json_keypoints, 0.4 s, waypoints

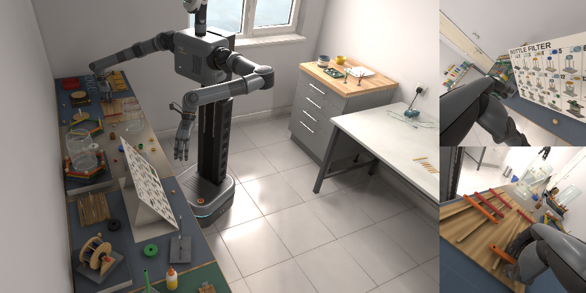R 271 -652 25, 1 0 -100, 42 91 0, 20, tips 17 28 123, 25 65 125, 6 65 124, -13 40 66. L 544 340 272, 0 1 -100, -87 -50 0, 96, tips 17 13 122, 29 -106 123, 6 -107 125, -18 -107 121. Base. Camera 1332 1136 1143, -64 -47 -61, -63 78 6
{"right": {"points": [270.7, -651.5, 145.3, 263.2, -670.0, 25.3, 279.8, -633.7, 25.3], "thumb": [16.7, 28.5, 123.1], "index": [25.2, 65.2, 124.9], "middle": [5.6, 64.7, 124.4], "ring": [-13.1, 39.9, 66.1]}, "left": {"points": [544.5, 339.3, 391.6, 493.6, 311.4, 271.6, 594.3, 369.0, 271.6], "thumb": [16.9, 12.6, 122.0], "index": [29.1, -106.0, 123.5], "middle": [5.6, -106.9, 124.6], "ring": [-18.0, -107.0, 121.0]}, "base": [0.0, 0.0, 0.000]}

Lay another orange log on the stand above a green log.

{"right": {"points": [270.7, -651.1, 141.2, 262.9, -669.9, 21.2, 279.7, -633.2, 21.1], "thumb": [16.8, 27.7, 123.1], "index": [25.6, 65.8, 124.8], "middle": [5.6, 64.4, 124.4], "ring": [-13.3, 40.2, 65.6]}, "left": {"points": [544.6, 339.3, 391.6, 493.6, 311.5, 271.6, 594.3, 369.1, 271.5]}}
